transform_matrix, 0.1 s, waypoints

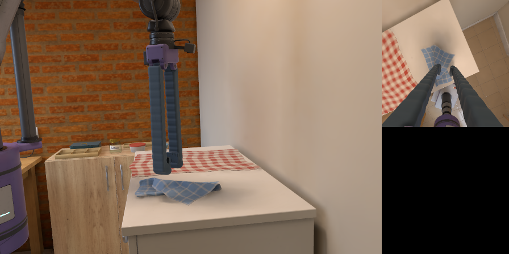R 668 249 1044, 0 0 -100, 21 -98 0, 42. Camera 1233 -376 1254, -61 78 -14, 79 61 -4
matrix: 0.977 0.213 -0.002 0.668 0.213 -0.977 0.004 0.249 -0.001 -0.005 -1.000 1.044; gripper: 0.042

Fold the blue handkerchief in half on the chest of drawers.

matrix: 0.998 0.066 0.006 0.699 0.066 -0.998 0.003 0.243 0.006 -0.003 -1.000 1.042; gripper: 0.046
